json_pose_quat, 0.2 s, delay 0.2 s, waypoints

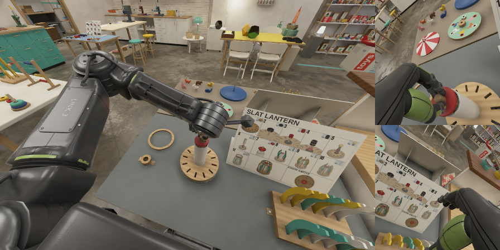R 351 -342 1196, 1 0 -100, 97 -25 1, 96, tips 15 -12 123, 21 106 124, 4 106 125, -13 107 122, -28 104 102. L 409 57 1028, 1 1 -100, -94 -35 -1, 9, tips 15 -35 124, 24 -57 125, 6 -61 125, -10 -43 56, -22 -42 51. Base. Head 17 46. Camera 99 22 1414, 67 21 -72, 30 -96 0
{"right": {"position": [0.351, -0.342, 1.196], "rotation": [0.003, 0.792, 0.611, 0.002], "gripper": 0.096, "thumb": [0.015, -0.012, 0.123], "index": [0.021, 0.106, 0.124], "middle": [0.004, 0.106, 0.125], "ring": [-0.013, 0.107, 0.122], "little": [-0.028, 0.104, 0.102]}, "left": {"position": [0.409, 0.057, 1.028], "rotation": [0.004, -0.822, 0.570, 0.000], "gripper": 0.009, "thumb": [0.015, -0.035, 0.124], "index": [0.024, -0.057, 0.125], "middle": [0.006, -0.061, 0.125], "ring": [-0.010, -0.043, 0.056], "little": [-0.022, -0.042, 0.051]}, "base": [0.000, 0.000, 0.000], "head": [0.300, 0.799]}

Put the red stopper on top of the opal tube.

{"right": {"position": [0.351, -0.341, 1.196], "rotation": [0.004, 0.789, 0.614, 0.003]}, "left": {"position": [0.411, 0.058, 1.022], "rotation": [0.005, -0.821, 0.570, -0.003], "gripper": 0.000, "thumb": [0.017, -0.046, 0.120], "index": [0.022, -0.052, 0.123], "middle": [0.005, -0.053, 0.121], "ring": [-0.010, -0.044, 0.056], "little": [-0.021, -0.041, 0.051]}, "head": [0.298, 0.799]}
